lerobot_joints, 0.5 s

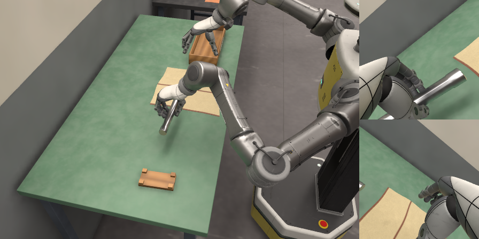R joints 106 33 -63 78 -108 93 -114, 641 66 225, 0 0 -100, 100 0 0, 104, tips 9 -10 133, 25 112 135, 7 113 135, -11 113 131. L joints 60 64 -37 111 60 -87 51, 694 314 113, 0 0 -100, -100 0 0, 22, tips 15 -30 134, 25 -67 135, 7 -68 135, -11 -69 131. Torso joints 591. Base. Camera 455 1094 894, 18 -68 -71, -97 -25 0
{"right_j1.pos": 106.2, "right_j2.pos": 32.7, "right_j3.pos": -62.6, "right_j4.pos": 77.8, "right_j5.pos": -108.2, "right_j6.pos": 93.5, "right_j7.pos": -114.5, "right_grip.pos": 100, "right_thumb_x.pos": 8.8, "right_thumb_y.pos": -9.9, "right_thumb_z.pos": 133.1, "right_index_x.pos": 24.9, "right_index_y.pos": 112.2, "right_index_z.pos": 134.9, "right_middle_x.pos": 6.5, "right_middle_y.pos": 112.7, "right_middle_z.pos": 135.4, "right_ring_x.pos": -11.4, "right_ring_y.pos": 113.1, "right_ring_z.pos": 131.4, "left_j1.pos": 59.5, "left_j2.pos": 64.1, "left_j3.pos": -36.8, "left_j4.pos": 110.6, "left_j5.pos": 60.4, "left_j6.pos": -87.4, "left_j7.pos": 50.9, "left_grip.pos": 21, "left_thumb_x.pos": 15.2, "left_thumb_y.pos": -29.5, "left_thumb_z.pos": 133.5, "left_index_x.pos": 25.3, "left_index_y.pos": -66.9, "left_index_z.pos": 134.7, "left_middle_x.pos": 7.0, "left_middle_y.pos": -67.7, "left_middle_z.pos": 135.1, "left_ring_x.pos": -10.5, "left_ring_y.pos": -69.1, "left_ring_z.pos": 131.3, "t1.pos": 590.9, "forward.pos": 0.0, "left.pos": 0.0, "turn_left.pos": 0.0}

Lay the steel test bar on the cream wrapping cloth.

{"right_j1.pos": 104.8, "right_j2.pos": 35.5, "right_j3.pos": -62.6, "right_j4.pos": 81.8, "right_j5.pos": -108.0, "right_j6.pos": 93.4, "right_j7.pos": -113.4, "right_grip.pos": 91, "right_thumb_x.pos": 8.8, "right_thumb_y.pos": 0.4, "right_thumb_z.pos": 135.2, "right_index_x.pos": 24.9, "right_index_y.pos": 105.7, "right_index_z.pos": 136.1, "right_middle_x.pos": 6.5, "right_middle_y.pos": 108.5, "right_middle_z.pos": 135.3, "right_ring_x.pos": -11.4, "right_ring_y.pos": 107.8, "right_ring_z.pos": 131.4, "left_j1.pos": 60.6, "left_j2.pos": 62.4, "left_j3.pos": -37.7, "left_j4.pos": 112.4, "left_j5.pos": 59.3, "left_j6.pos": -89.4, "left_j7.pos": 53.7, "left_grip.pos": 7, "left_thumb_x.pos": 18.3, "left_thumb_y.pos": -61.1, "left_thumb_z.pos": 121.6, "left_index_x.pos": 22.7, "left_index_y.pos": -49.0, "left_index_z.pos": 127.9, "left_middle_x.pos": 6.3, "left_middle_y.pos": -57.7, "left_middle_z.pos": 130.9, "left_ring_x.pos": -11.3, "left_ring_y.pos": -64.0, "left_ring_z.pos": 129.4, "t1.pos": 591.2, "forward.pos": 0.0, "left.pos": 0.1, "turn_left.pos": 0.0}
